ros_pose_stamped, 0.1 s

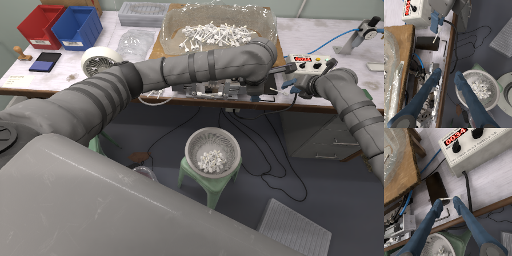R 771 -106 819, 58 33 -75, 13 -94 -31, 27. L 606 20 897, 48 -13 -87, -85 -32 -42, 35. Camera 82 29 1412, 47 22 -85, 42 -91 0
right_pose: {position: {x: 0.7714, y: -0.1057, z: 0.8194}, orientation: {x: -0.935, y: -0.011, z: -0.312, w: 0.171}}
right_gripper: {position: 0.0269}
left_pose: {position: {x: 0.6060, y: 0.0197, z: 0.8971}, orientation: {x: -0.776, y: 0.575, z: -0.240, w: 0.096}}
left_gripper: {position: 0.0349}

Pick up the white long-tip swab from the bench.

right_pose: {position: {x: 0.7977, y: -0.1146, z: 0.7954}, orientation: {x: -0.936, y: 0.017, z: -0.319, w: 0.147}}
left_pose: {position: {x: 0.6061, y: 0.0200, z: 0.8970}, orientation: {x: -0.776, y: 0.575, z: -0.240, w: 0.095}}
